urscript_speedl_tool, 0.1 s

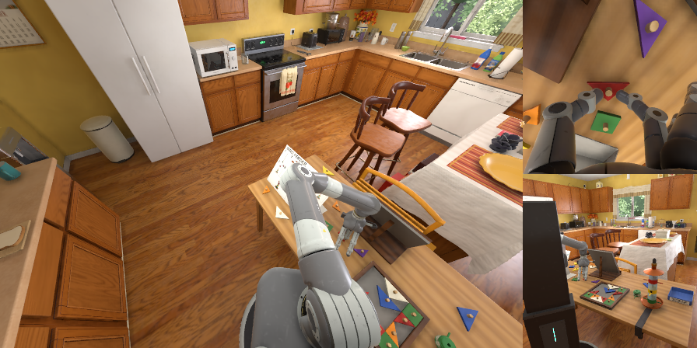R 472 955 406, -3 100 -6, -45 -7 -89, 22, tips 0 -24 176, 30 125 157, 0 21 178, -30 125 157. Base. Camera 995, 0 75 66, 100 0 0

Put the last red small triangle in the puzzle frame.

speedl(in_tool([0.000, 0.000, 0.011, 0.00, 0.00, 0.00]), a=5)
rq_move(234)
set_thumb([0.000, 0.000, 0.000])
set_index([0.000, 0.000, 0.000])
set_middle([0.000, 0.000, 0.000])
set_ring([0.000, 0.000, 0.000])
set_base([0.000, 0.000, 0.00])
